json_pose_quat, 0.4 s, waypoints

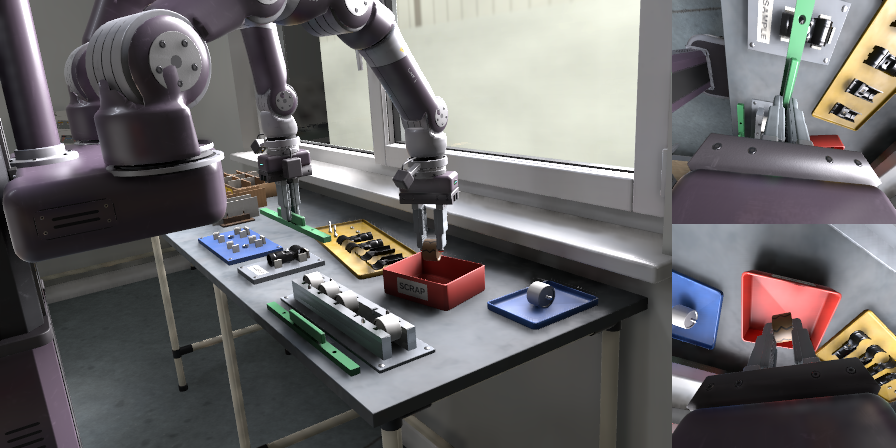R 534 -38 103, -1 0 -100, -59 81 0, 25. L 367 203 146, 0 0 -100, 100 1 0, 7. Base. Camera -75 -867 434, 44 86 -27, 87 -47 -10
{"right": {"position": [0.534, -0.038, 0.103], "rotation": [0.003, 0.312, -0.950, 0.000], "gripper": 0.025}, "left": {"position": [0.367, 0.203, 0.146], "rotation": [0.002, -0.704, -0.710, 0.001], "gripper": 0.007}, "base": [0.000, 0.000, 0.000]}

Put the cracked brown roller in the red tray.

{"right": {"position": [0.536, -0.037, 0.093], "rotation": [0.002, 0.313, -0.950, 0.000], "gripper": 0.014}, "left": {"position": [0.367, 0.203, 0.147], "rotation": [0.001, -0.704, -0.710, 0.000], "gripper": 0.000}}
